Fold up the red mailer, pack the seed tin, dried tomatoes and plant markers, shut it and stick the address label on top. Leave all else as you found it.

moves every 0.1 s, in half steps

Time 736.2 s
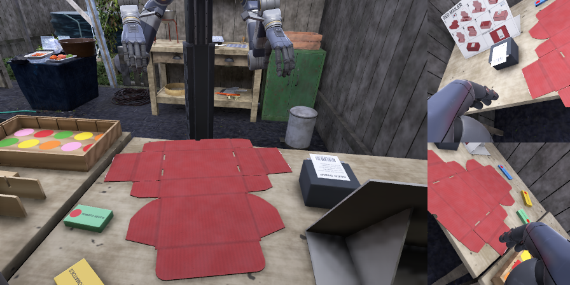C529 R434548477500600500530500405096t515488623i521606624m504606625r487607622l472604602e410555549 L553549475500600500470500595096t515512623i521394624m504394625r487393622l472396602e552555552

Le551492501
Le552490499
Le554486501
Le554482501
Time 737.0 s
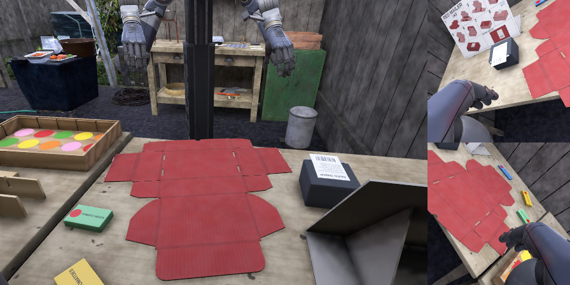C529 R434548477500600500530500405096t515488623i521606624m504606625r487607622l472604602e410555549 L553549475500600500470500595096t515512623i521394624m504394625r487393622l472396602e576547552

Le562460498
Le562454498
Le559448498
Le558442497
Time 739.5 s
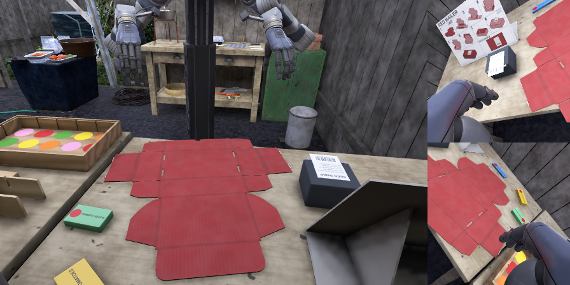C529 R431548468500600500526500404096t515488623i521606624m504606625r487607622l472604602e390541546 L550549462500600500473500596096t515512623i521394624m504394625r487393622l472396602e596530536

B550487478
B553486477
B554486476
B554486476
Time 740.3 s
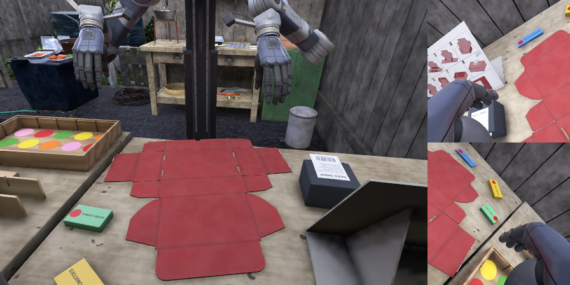C529 R415548430500600501513500401096t515488623i521606624m504606625r487607622l472604602e385541515 L532549408500600501487499599096t515512623i521394624m504394625r487393622l472396602e588530475

B527494489
B517496492
B507498496
hold
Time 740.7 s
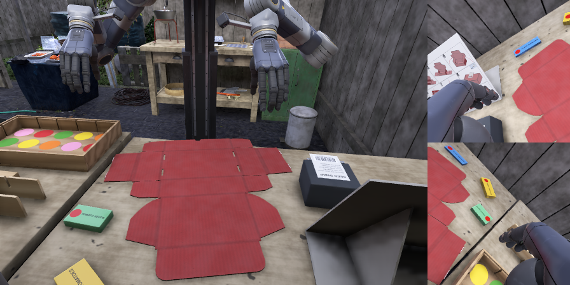C529 R412548423500600501510500401096t515488623i521606624m504606625r487607622l472604602e384541509 L528549398500600501489499599096t515512623i521394624m504394625r487393622l472396602e585530464

hold
hold
hold
hold
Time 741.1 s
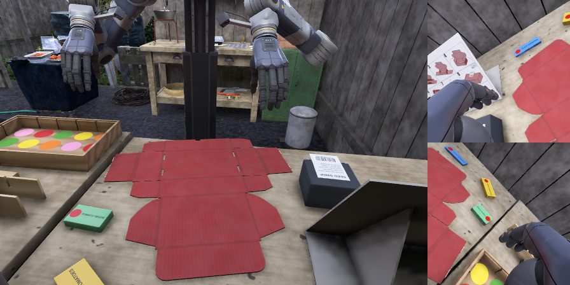C529 R412548424500600500511500401096t515488623i521606624m504606625r487607622l472604602e384541509 L528549399500600500489500599096t515512623i521394624m504394625r487393622l472396602e585530465

hold
hold
hold
hold
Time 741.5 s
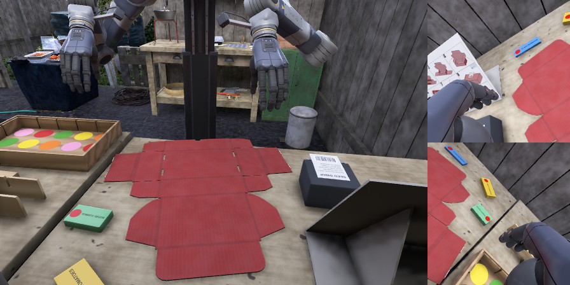C529 R412548424500600500511500401096t515488623i521606624m504606625r487607622l472604602e384541509 L528549399500600500489500599096t515512623i521394624m504394625r487393622l472396602e585530465

hold
R501508501e499508499 L501508501e500508500
R501524501e499524499 L501524501e500524500
R500540503e501540499 L500540503e499540501
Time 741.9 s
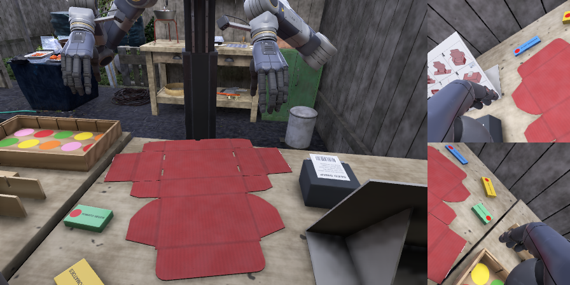C529 R412550424500600500511500401096t515488623i521606624m504606625r487607622l472604602e384543509 L528550399500600500489500599096t515512623i521394624m504394625r487393622l472396602e585532465

R500548503e504546501 L500548503e499546501
R500548503e506546503 L501548501e500546503
R501542501e503542500 L501542501e499542501
R501530501e493534493 L500530503e499534496
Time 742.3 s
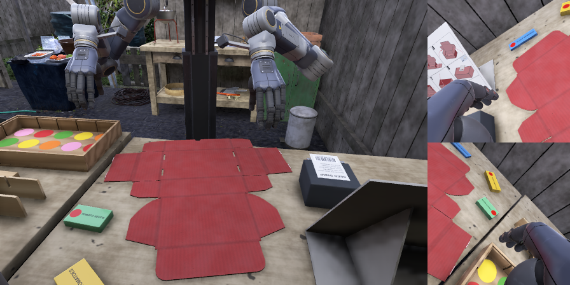C529 R412561424500600500510500401096t515488623i521606624m504606625r487607622l472604602e385553510 L528562399500600500489500599096t515512623i521394624m504394625r487393622l472396602e585542465

R501514501e489520491 L500514503e502520493
hold
R500498503
hold
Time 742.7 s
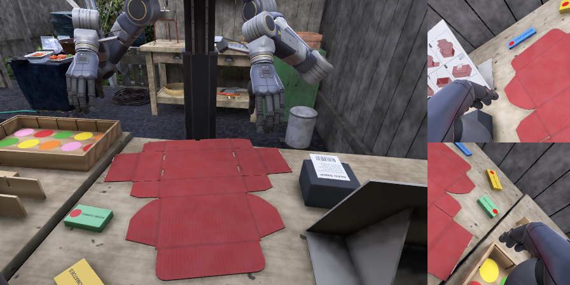C529 R412563424500600500511500401096t515488623i521606624m504606625r487607622l472604602e384556509 L528564399500600500489500599096t515512623i521394624m504394625r487393622l472396602e586545464

hold
R537516489500480500500 L493516510500520500500
R572532477500460500500 L483530517500540500500
R587538474500452500500 L480536520499548501500
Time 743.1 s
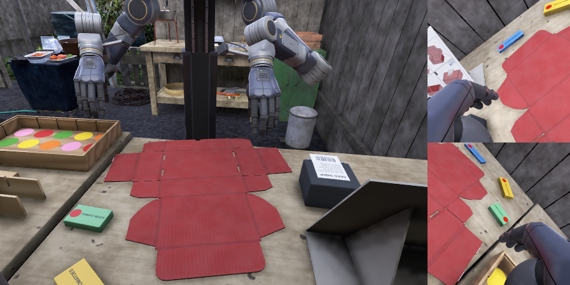C529 R417566422500600500521500402096t515488623i521606624m504606625r487607622l472604602e384557505 L526566400500600500500500600096t515512623i521394624m504394625r487393622l472396602e587547468

R585538476499452499500 L481536521499548501500
R582536476499454499500 L481536521499548501500e517510534
R582536476497454500500 L479534521499548501500e517504529
R584538474497454500500 L480534520499548501500e512504524
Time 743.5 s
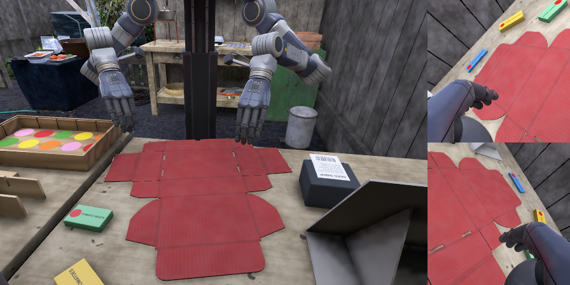C529 R438575415500600500558500418096t515488623i521606624m504606625r487607622l472604602e385558494 L521575405500600500540500592096t515512623i521394624m504394625r487393622l472396602e590549476

R584538474499452499500 L480536520499548501500e510502519
R584536474499452499500 L481536521499548501500
R581536474499454499500 L481536521500546500500
R571544478499460499500 L481544518500542500500
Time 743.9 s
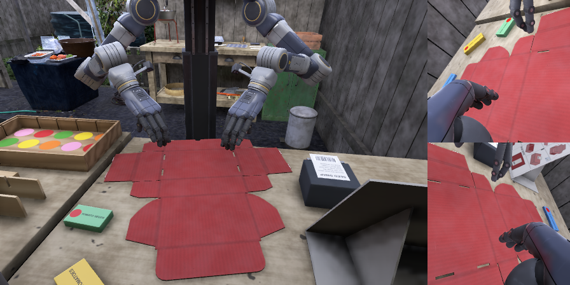C529 R457584410500600500583500445096t515488623i521606624m504606625r487607622l472604602e387557478 L517584409499600499570501571096t515512623i521394624m504394625r487393622l472396602e592549479

R560554481497468497500e520500452 L484552515499536501500
R541568488497478497500 L490568513499524501500
R523572495499486499500 L496574507500514500500
R510548499 L497548506
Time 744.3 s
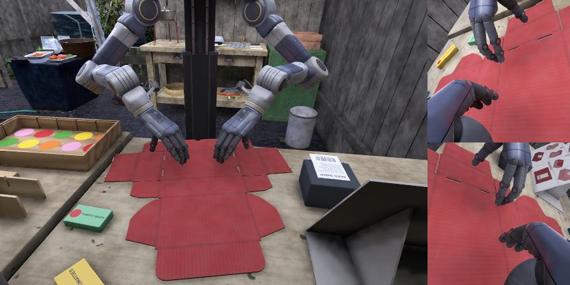C529 R466596406502600500592498460096t515488623i521606624m504606625r487607622l472604602e391558472 L514596411498600499582502557096t515512623i521394624m504394625r487393622l472396602e590553481

L499516504500502500500
L501500501
hold
R500498503500500500500
hold
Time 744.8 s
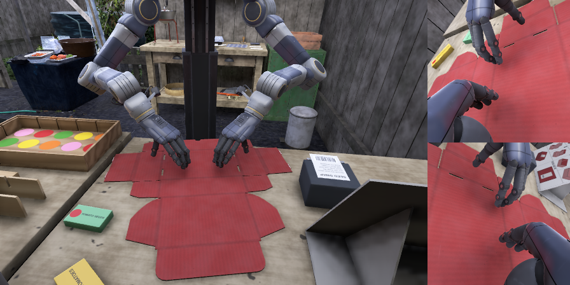C529 R467600406502600499592498462096t515488623i521606624m504606625r487607622l472604602e392559473 L514600411498600500583502555096t515512623i521394624m504394625r487393622l472396602e589554481

hold
L500496503
hold
hold
hold
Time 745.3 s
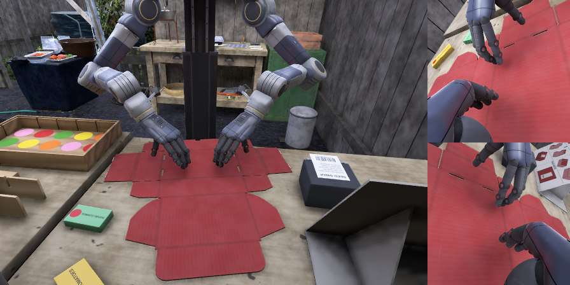C529 R467600406502600499592498462096t515488623i521606624m504606625r487607622l472604602e392559473 L514600411498600500583502555096t515512623i521394624m504394625r487393622l472396602e589554481

R500512500 L501512501
R500526500 L500526500e497504503
R500530503 L499532501e496506504
R500528503 L499528504e496508504
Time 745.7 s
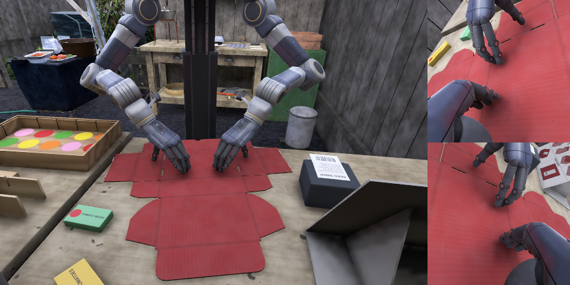C529 R467605406502600500592498462096t515488623i521606624m504606625r487607622l472604602e393560474 L514605411498600500583502555096t515512623i521394624m504394625r487393622l472396602e589555482

R499518501 L500516503
R499506501
hold
hold
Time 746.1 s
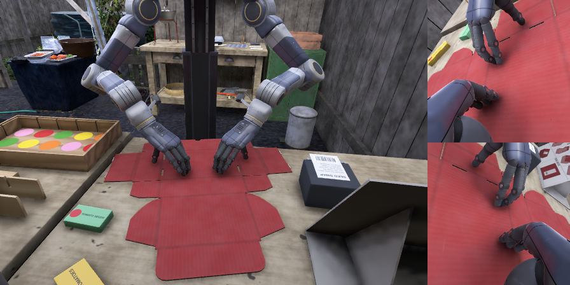C529 R467606406502600499592497462096t515488623i521606624m504606625r487607622l472604602e394561475 L514606411498600499583502555096t515512623i521394624m504394625r487393622l472396602e588555482

R514506503 L516504502
R530506505 L531506503
R540506506 L541506505
R540504506t501503501m500502501 L541502505t499503499
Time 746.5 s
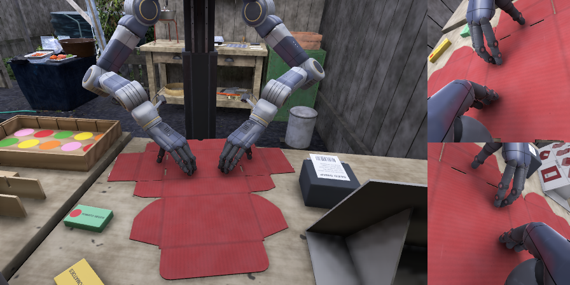C529 R472606406503600499592497461096t514485622i521606624m504605625r487607622l472604602e395562473 L519606411498600499583502555096t517508624i521394624m504392625r487393622l472396602e590555485

R527486505 L528486503t498505498m500502501
R511464503e493484479 L513464502t498506498
R501450501 L503450503t499503499
R499452504t500499500 L499450504t499500500
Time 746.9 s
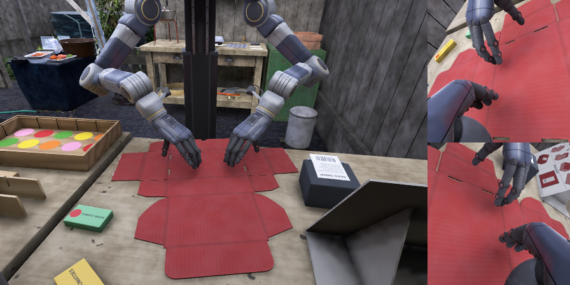C529 R475599407502600499592498462096t515489623i521606624m504607626r487607622l472604602e395560469 L522599411498600500583502555096t515514622i521394624m504394626r487393622l472396602e593552486

R500470503 L499468501t500498501
hold
R500498500m500499499 Lm500499499
hold
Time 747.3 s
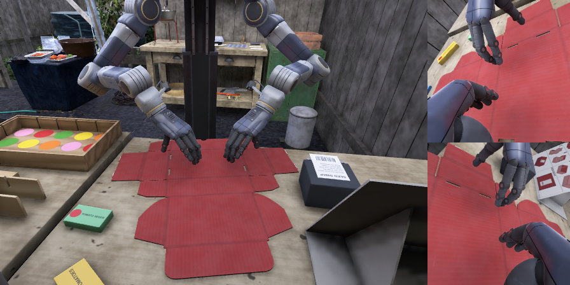C529 R475596407502600499592498462096t515488623i521606624m504606625r487607622l472604602e395559468 L522596411498600500583502555096t515512623i521394624m504394625r487393622l472396602e593551485

hold
hold
R499498504 L499500504
hold
hold
R499500501
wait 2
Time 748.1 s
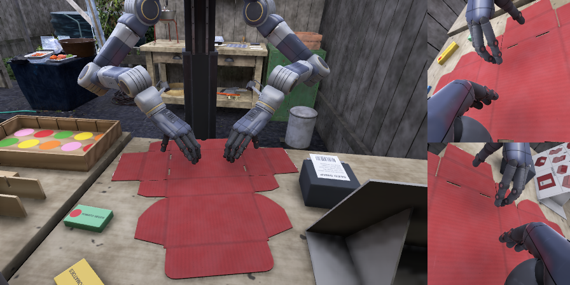C529 R474596407502600499592498462096t515488623i521606624m504606625r487607622l472604602e394559468 L522596412498600500583502555096t515512623i521394624m504393625r487393622l472396602e593551485

Lm500502500
Li498500500m500515500r500508501l500501501
Li496500500m500547486r500538496l502520507
Li495500500m501555465r502563471l505552498
Lm502543453r502554450l507563471
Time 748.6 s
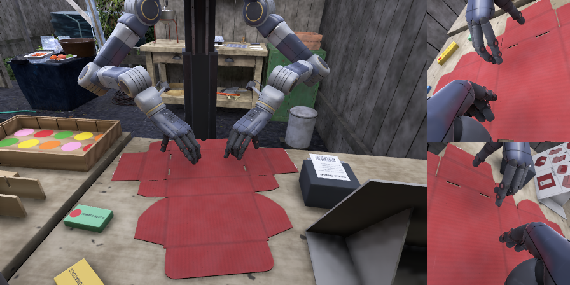C529 R475596407502600499592498462096t515488623i521606624m504606625r487607622l472604602e394559468 L522596412498600500583502555080t515512623i517394624m504438611r487433616l474419609e593551485

Li498500500m502518464r502527451l505542452
Lr501505472
Lm500501494l500500482
hold
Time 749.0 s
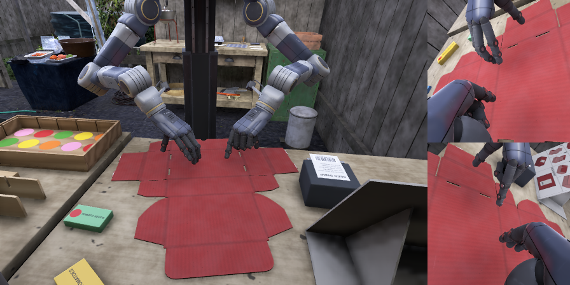C529 R475596407502600499592498462096t515488623i521606624m504606625r487607622l472604602e394559468 L522596412498600500583502555071t515512623i516395624m506456575r490460567l478462562e593551485

Rm500499500 Lr500500499l501500498
Ri498500500m500484499r500492501l500499501
Ri496500500m501453485r500462496l502480507
Ri495500500m502445466r502437471l505448498
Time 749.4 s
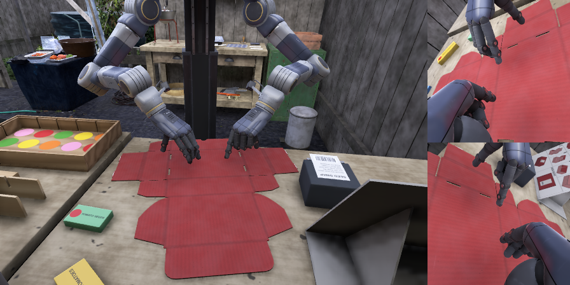C529 R475596407502600499592498462087t515488623i518605624m504573618r487581621l473592607e394559468 L522596412498600500583502555071t515512623i516394624m506456574r490460566l479462560e593551485

Rm502458454r502446450l507437471
Ri498500500m502482464r502473451l505458452
Rm501495482r501495472
Rl500500482
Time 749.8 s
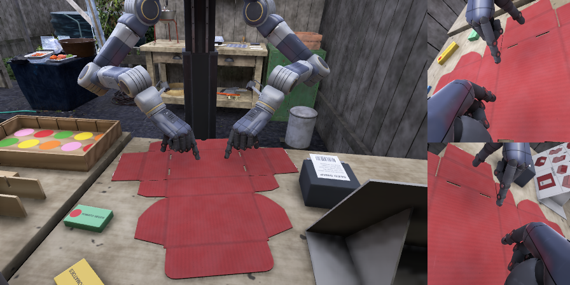C529 R474596407502600499592498462072t515488623i516605624m506544575r490540568l478538563e394559468 L522596412498600500583502555071t515512623i516394624m506456574r490460566l479462560e593551485

hold
R494498494499498499500t500508501i500492501r500500499l501501498 L506498494499502501500t500488501i499508501
R483496480497494494500t500512501i500489501 L514496483497506503500t500484501i499511502
R475494469497492491500t500513501i500488501 L520494475497508503500t500486499i500512501e506486486
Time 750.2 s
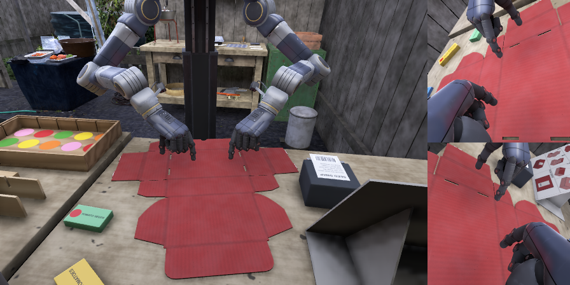C529 R473596405503600499593496464061t515495624i516598625m506543575r490540567l479539560e394558468 L524596410497600499584503554058t515502624i515402625m506456574r490460566l479462560e593551485

R472494466497492491500t500511497i500487491 L522494471499508504500t500490494i500513493e504486482
R474494467497490491500t500511491i500486486 L522496471499508504500t500489486i500511490e500490483
R474494467496490490500t500513483i500488483 L522496473497510506500t501490484i501512483
R472494469497492489500t500510486i500495492 L524494473496510504500t501491488i501509488
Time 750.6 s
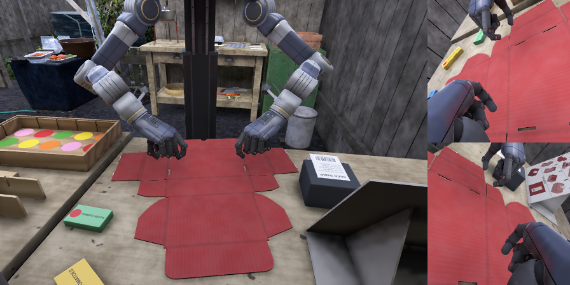C529 R467595397511599497595489471036t516511616i516580612m506543575r490540567l479539560e393556466 L528595403494600497588507548034t516487612i515418615m506456574r490460566l479462560e594549481

R472494469499492490500t500504492i501497496 L524496473497508503500t500495498i501506498r500500499l500499499
R474494467497492491500t500504497i500497499 L523496472499508504500t500499498i500501498
R474494467497492491500t500501500i500498499m500500499r500500499 L522494471499508504500t500495498i500502499
R474494467497492491500t500510497i501491497m500500497r500501498l500500498 L522496473499508504500t501487495i502510495m501500497r500499498l500500498
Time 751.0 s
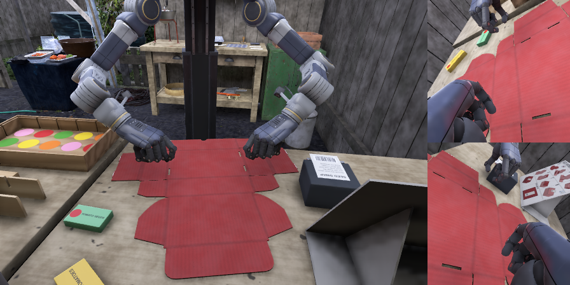C529 R461593388519598497595481477028t516517608i516576608m506543574r490540566l479539560e393554463 L534594396490599496591510541025t516480607i516425608m506456574r490460565l479461559e593547477

R475494469497492491500t500500499i500498499m500500499r500501500l500499500 L523498475497510503500t500499499i500502498m501500500r500500501l500500501
R475500474497492491500t501507498i501493498m500500499r500500499l500500499 L523502478497508503500t500504501i500498500m500500501r500500501
R476508478497494494500t500497500i499504501m500500502r500500501l500500501 L520508480497506503500
R478518483497496497500 L519516488497504503500
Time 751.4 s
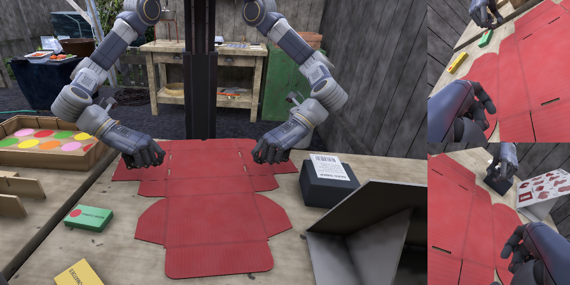C529 R456594382525597496595475483022t516521606i517572607m506543574r490540566l479539559e395553458 L539595390487599495593514535025t516481607i516425608m506456574r490460566l478461560e591546473

R480526488m500500501 L518524493499502501500t500501500
R482534496499498499500e504498493 L518534499500502500500e493504493
R484538498 L516540502e493504496
R487530501500500500500 L511532503
